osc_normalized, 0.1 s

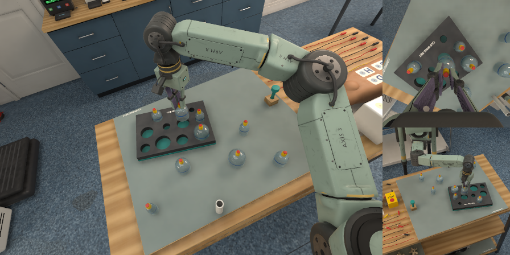R 731 236 159, -1 -1 -100, -71 -71 1, 13. Base. Camera 296 251 624, 57 -5 -82, -25 -96 -11

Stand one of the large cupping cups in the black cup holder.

[0.001, 0.008, -0.053, 0.000, 0.000, 0.000, 1.00, 0.000, 0.000, 0.000]
